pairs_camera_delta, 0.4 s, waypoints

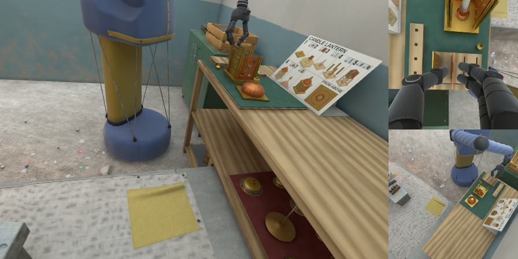R 245 -517 1167, -13 94 31, -95 -3 -31, 19, tips 0 -21 176, 15 20 178, -15 20 178. Camera 1191, 16 -79 -59

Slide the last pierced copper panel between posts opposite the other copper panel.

position x=-3 y=+19 z=+13 rotation rx=+0.1 ry=-0.1 rz=-0.2 grip=-13 thumb thumb_x=+0 thumb_y=+7 thumb_z=+0 index index_x=+0 index_y=-7 index_z=+0 middle middle_x=+0 middle_y=-8 middle_z=+0
